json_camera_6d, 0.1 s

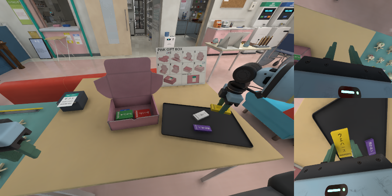R 399 55 530, 0 74 67, -33 63 -70, 44. L -354 166 285, 1 75 66, -99 12 -12, 40. Base. Head -9 41. Camera 1252, 0 -75 -66
{"right": {"position": [0.399, 0.055, 0.530], "rotation": [0.943, 0.220, -0.250, -0.333, 0.632, -0.700], "gripper": 0.044}, "left": {"position": [-0.354, 0.166, 0.285], "rotation": [0.165, 0.647, -0.744, -0.986, 0.116, -0.117], "gripper": 0.040}, "base": [0.000, 0.000, 0.000], "head": [-0.165, 0.721]}

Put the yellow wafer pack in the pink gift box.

{"right": {"position": [0.353, 0.033, 0.514], "rotation": [0.886, 0.306, -0.348, -0.464, 0.594, -0.657], "gripper": 0.041}, "left": {"position": [-0.354, 0.166, 0.285], "rotation": [0.165, 0.647, -0.744, -0.986, 0.116, -0.117], "gripper": 0.040}, "base": [0.000, 0.000, 0.000], "head": [-0.164, 0.721]}
